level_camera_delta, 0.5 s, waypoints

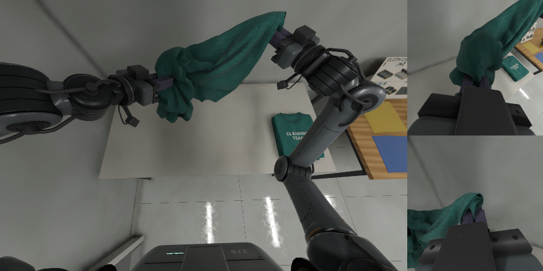R 186 252 419, -52 3 85, 85 0 52, 7. L -113 320 304, 51 50 70, 81 0 -59, 14. Base. Camera 942, 0 93 36, 100 0 0

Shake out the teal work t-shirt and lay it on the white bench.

R500450500500500500497 L499450500500500500494
